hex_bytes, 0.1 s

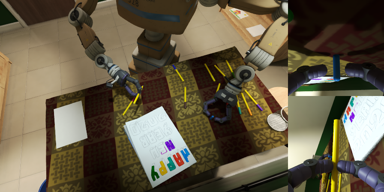R -56 628 329, 73 22 -65, -32 95 -4, 3, tips 0 -11 130, 0 8 130. L 269 718 241, -44 70 -56, 78 0 -63, 23, tips 0 20 130, 0 -19 131. Camera 734, -6 89 45, 100 6 0

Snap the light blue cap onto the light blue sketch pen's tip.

800800800800800800FFF800800800800800800800800800800800800D718007E080080081F7FF
